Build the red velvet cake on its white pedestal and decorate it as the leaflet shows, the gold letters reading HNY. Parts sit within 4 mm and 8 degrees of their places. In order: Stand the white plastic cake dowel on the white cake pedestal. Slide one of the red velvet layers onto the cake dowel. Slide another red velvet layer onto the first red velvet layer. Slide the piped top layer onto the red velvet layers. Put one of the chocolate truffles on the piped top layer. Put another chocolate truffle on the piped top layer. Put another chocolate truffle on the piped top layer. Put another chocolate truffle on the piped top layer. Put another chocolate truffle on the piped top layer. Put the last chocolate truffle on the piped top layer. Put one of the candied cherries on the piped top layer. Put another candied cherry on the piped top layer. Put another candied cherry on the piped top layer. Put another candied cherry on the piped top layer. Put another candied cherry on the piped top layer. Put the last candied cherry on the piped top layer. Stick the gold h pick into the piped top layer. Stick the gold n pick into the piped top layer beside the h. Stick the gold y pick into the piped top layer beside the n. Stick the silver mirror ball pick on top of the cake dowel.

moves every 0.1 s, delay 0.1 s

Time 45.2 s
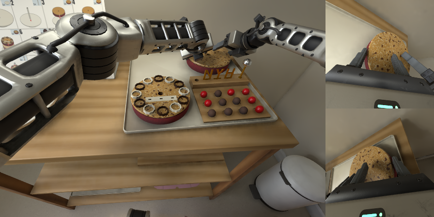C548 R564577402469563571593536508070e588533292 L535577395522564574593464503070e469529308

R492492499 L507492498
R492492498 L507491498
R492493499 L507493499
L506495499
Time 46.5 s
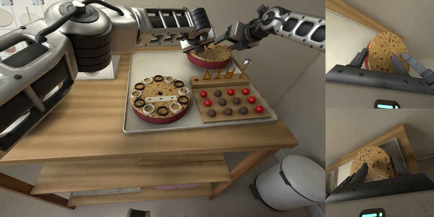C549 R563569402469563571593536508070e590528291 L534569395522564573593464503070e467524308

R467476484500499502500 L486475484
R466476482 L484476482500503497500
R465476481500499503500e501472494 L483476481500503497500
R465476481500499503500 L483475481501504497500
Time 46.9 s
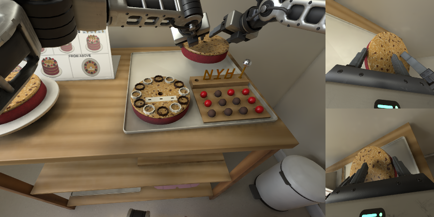C549 R553558395471564571593536506070e593514287 L524558388523564573593464502070e450511309

R466476481500499502500 L482475482
R466476481500499502500 L482476482500503498500
R466476481 L482476482500503498500
R466476481500500503500 L482475482
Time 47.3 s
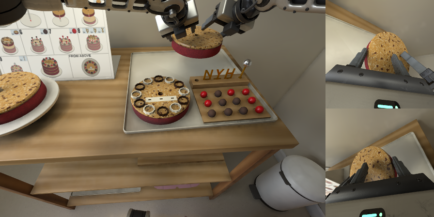C549 R543550388472564572593536505070e592506285 L515550382524564573593464501070e439506308

R466476481 L482475482501503498500
R467476480500499502500 L482475482501504498500e471486487
R467476480500499502500 L482475482
R467476481 L481476482501503497500
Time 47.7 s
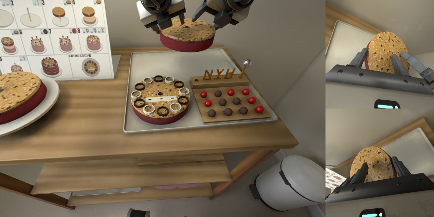C548 R531540380473564572593536503070e588494282 L503540374525564572594465499070e423499301

R468477482500499502500 L482477482
R470478483 L484478484500503498500
R476482486 L489482487
R481488490501499502500 L495487491501503498500
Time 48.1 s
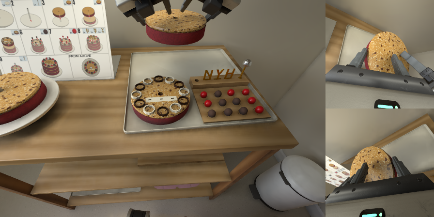C548 R522533374474564572593536502070e585489281 L494533368526564572593464498070e414497297

R487493494
R491496497
R493497498500498503500 L507496498
L506496498
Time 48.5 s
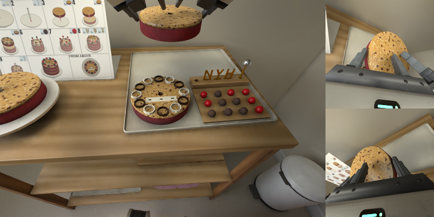C548 R519530372475564573593535502070e583487280 L491530366527564572593464497070e411496295

hold
B500500501
B500500508
B500500520
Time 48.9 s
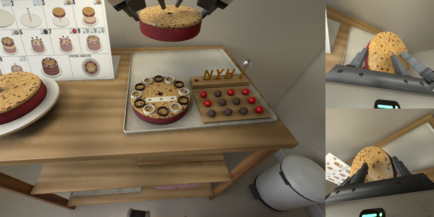C548 R519530372474564573593536502070e583488280 L491530366527564572593464497070e410496294

R491497498 L505497498 B500500534
B500500547
R491497498 L505497498 B500500558
L505497498 B500500565
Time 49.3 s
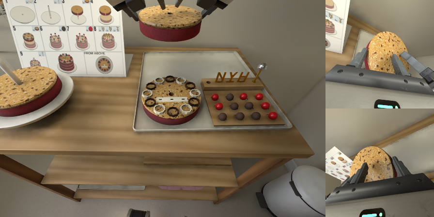C548 R519530372474564572593536502070e583488280 L490530366527564572593464497070e411496295

R491497498 B500500570
B500500572
B500500571
B500500567
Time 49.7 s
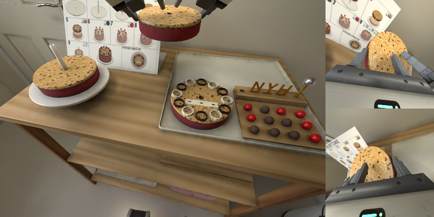C549 R519530372474564572593536502070e583488280 L490530366527564572593464497070e410497295

B500500560
B500500551
B500500539
R494497498 B500500526
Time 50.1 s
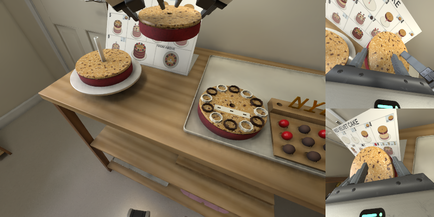C548 R519530372474564572593536502070e582488281 L490530366527564572593464497070e410497294

L508497498 B500500512
R495497498 L509497498
hold
hold
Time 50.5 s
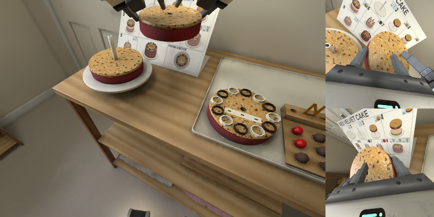C548 R519530372474564573593536502070e583488280 L491530366527564572593464497070e411496295

hold
hold
R488495498 L502495498
R482494498 L496493498
R473492498 L486491498501501498500
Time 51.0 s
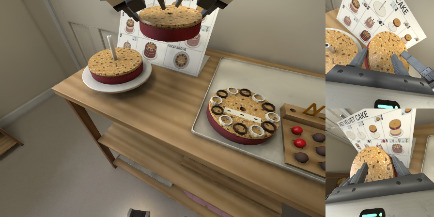C548 R518530372474564573593536502070e582487280 L489530366527564572593464497070e409497294

R465491498500497502500 L479491498
R461491498 L474491498501500498500
R459493498501497502500 L473493498
R458495497501497502500 L472495498501500498500
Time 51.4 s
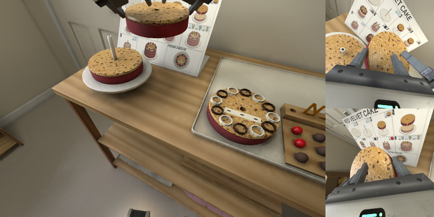C548 R508528372473564572593536503070e575487283 L480528366526564572593464498070e403498290

R457497497500497502500 L471496498e478507483
R457498498500497502500 L471498497501501498500
R457500498 L472500497501500498500
R458503497500497503500 L472502498
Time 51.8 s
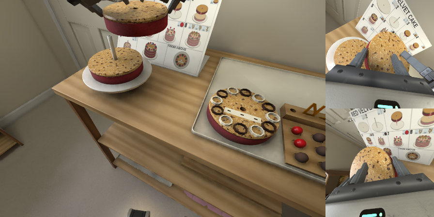C548 R491527372472564572593536505070e560488287 L463528365524564573593464501070e391504282

R458505497500496503500 L472503498501501498500
R460505497 L474505498501501498500
R464506497501497502500 L478506498501500498500
R471505497 L485505499
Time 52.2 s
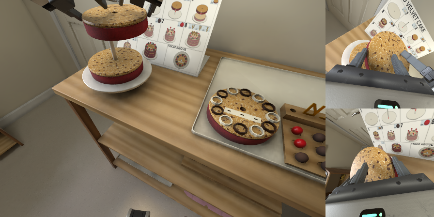C548 R477530372470564571593536507070e549492289 L449531364523564573593464502070e384510275

R479503497 L493502499
L500499499
R491499496
hold
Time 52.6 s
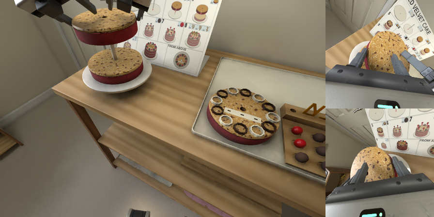C548 R472532372470563571593536508070e546493289 L444533364523564573593464503070e382512273

hold
R493499497 L507498499
R493500497 L507499499
R493502497 L506500499
R492503497 L506502500
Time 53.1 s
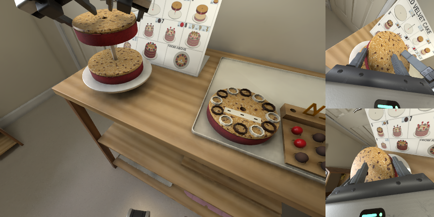C548 R472533372470563571593536508070e545493289 L444533364522565573593464503070e382512273

R492504496 L506503500
R493505496 L506504499
R493505497e498500500 L507503499
R493504497e498500500 L507502499
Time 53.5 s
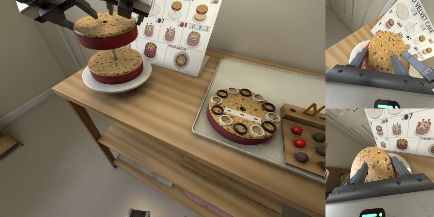C548 R472536372470563571593536508070e545494290 L443536364522565573593464503070e382513273

R493502497e499500500 L506501499
Re499501500 L506500499
R493499496
hold
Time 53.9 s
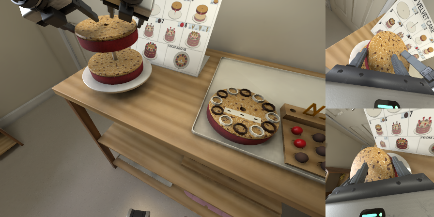C548 R471537372470563571593536508070e545494289 L443538364522564573593464503070e381513273

R493498497
hold
R493499497 L507498499
R493502497 L507501499
R493508496 L507507499
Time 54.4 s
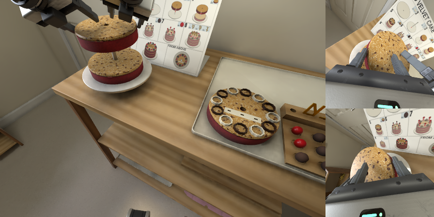C548 R472538373470563571593536508070e545494290 L443538364522564573593464503070e381514273

R493516496 L506515499e499502499
R492523497 L506522500
R493526497 L507524500
R493526496 L507525499
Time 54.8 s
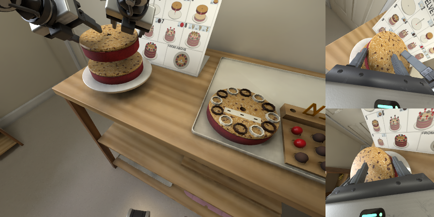C548 R472547372470563571593536508070e544497291 L443548364522565573593464503070e381516273

R493519496 L507518498
R492512496 L506510499
R492505497 L506503499
hold
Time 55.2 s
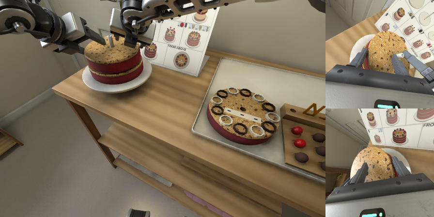C548 R471554372470563571593536508070e544499292 L443555364522565573593464503070e380518273

hold
R493498496
L507496500
R493499497 L507497500
hold
R494501497 L507499499
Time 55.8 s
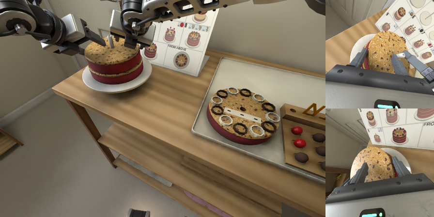C548 R471554372470563571593536508070e544499292 L443555364522565573593464503070e380518273

R495501498 L505500499
R499500499 L501500499501501499500
R502498501500500501500 L497500498500500500500
R506492502 L494495498499499500500
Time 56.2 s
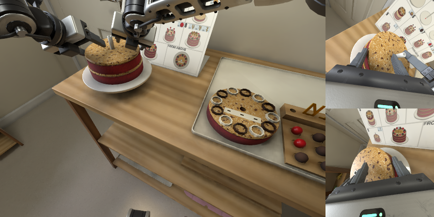C548 R472555373469563571593537508069e544499292 L443556364522564573593464503068e380519272

R509486502500500499500 L492487498
R511478500 L497478497
R514473497 L504473495
R524477490 L519476490e505485504
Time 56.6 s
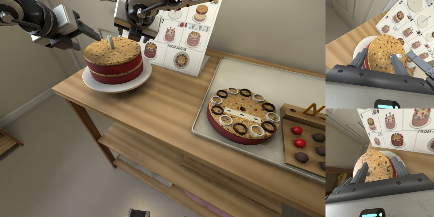C548 R477546372470563571593536508069e550495291 L442547363522565573593464504068e380517271

R535484483499500501500 L533484484499500500500
R545492478 L543491480
R550497475498499500500 L549497478499499499500
R551501473 L551500477499499499500
